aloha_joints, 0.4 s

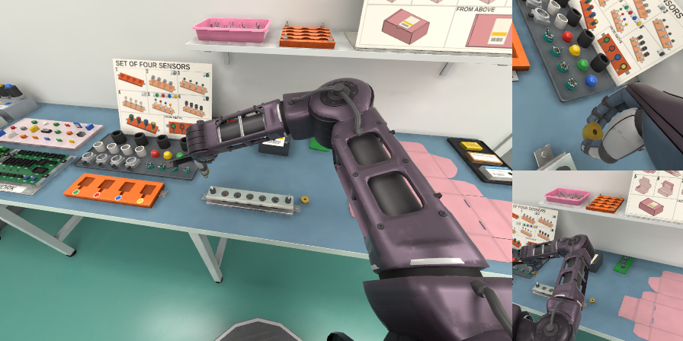R joints 102 13 -114 91 63 -58 82, 563 51 93, -1 0 -100, 99 16 -1, 18, tips 12 23 104, 20 53 105, 6 54 105, -8 34 49, -18 33 45. Torso joints 597. Base. Head -12 46. Camera 130 -18 520, 68 -14 -72, -21 -98 0
[1.779, 0.219, -1.991, 1.583, 1.097, -1.009, 1.438, 0.23, 0.012, 0.023, 0.104, 0.020, 0.053, 0.105, 0.006, 0.054, 0.105, -0.008, 0.034, 0.049, -0.018, 0.033, 0.045, 0.597, 0.000, 0.000, 0.000, -0.209, 0.803]

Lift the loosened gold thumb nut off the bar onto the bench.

[1.610, 0.141, -2.024, 1.378, 0.994, -0.914, 1.418, 0.03, 0.014, 0.035, 0.101, 0.019, 0.046, 0.104, 0.005, 0.049, 0.103, -0.008, 0.034, 0.048, -0.018, 0.034, 0.043, 0.597, 0.000, 0.000, 0.000, -0.208, 0.803]
